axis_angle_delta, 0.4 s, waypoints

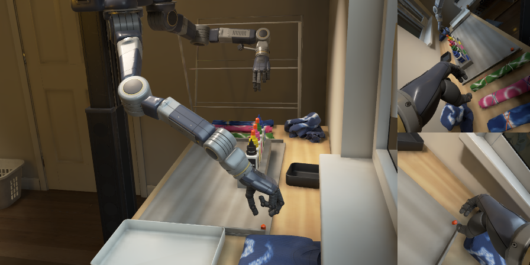R 557 -503 71, 0 1 -100, 98 18 0, 28, tips 15 26 124, 23 68 126, 6 68 125, -10 40 66, -21 39 59. L 464 348 227, 1 0 -100, 1 100 0, 37, tips 15 -21 124, 24 -73 125, 6 -73 125, -10 -40 66, -21 -39 59. Base. Camera 652 -1601 674, -22 92 -32, 97 22 -5

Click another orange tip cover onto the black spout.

right position: -0.1 -0.3 -2.0; rotation: -0.81 0.36 -0.46 0.6; gripper: 2.7; thumb: 0.0 0.0 0.0; index: 0.0 0.0 0.0; middle: 0.0 0.0 0.0; ring: -0.1 0.1 0.0; little: 0.0 0.0 0.0
left position: 0.0 0.0 0.0; rotation: -0.95 0.30 -0.07 0.1; gripper: 3.7; thumb: 0.0 0.0 0.0; index: 0.0 0.0 0.0; middle: 0.0 0.0 0.0; ring: 0.0 0.0 0.0; little: 0.0 -0.1 0.0
